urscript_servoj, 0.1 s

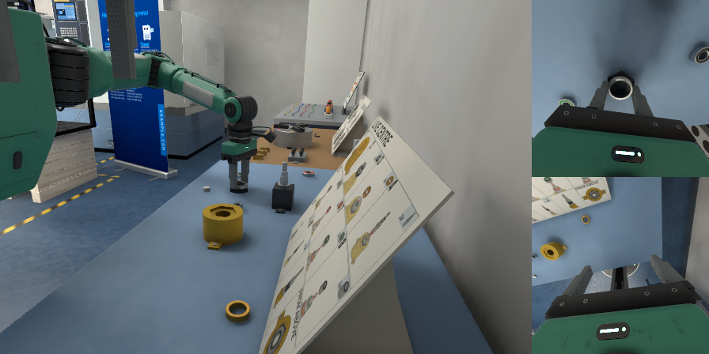R joints 116 34 -83 112 -62 101 -98, 446 -100 341, 0 -1 -100, 0 -100 1, 110. L joints 80 98 -94 121 83 -78 7, 370 526 27, -1 1 -100, -28 -96 0, 44. Torso joints 607. Base. Camera 665 -331 345, -23 92 -32, 97 26 4
servoj([2.0294, 0.5911, -1.4507, 1.9572, -1.0751, 1.7644, -1.7039]) # right
rq_move(0) # right
servoj([1.3952, 1.7188, -1.6477, 2.1166, 1.4569, -1.3537, 0.1305]) # left
rq_move(153) # left
set_torso([0.607])
set_base([0.000, 0.000, 0.0000])

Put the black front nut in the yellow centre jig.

servoj([2.0295, 0.5922, -1.4503, 1.9584, -1.0748, 1.7643, -1.7037]) # right
servoj([1.4115, 1.7254, -1.6088, 2.1290, 1.4843, -1.4029, 0.1314]) # left
rq_move(177) # left
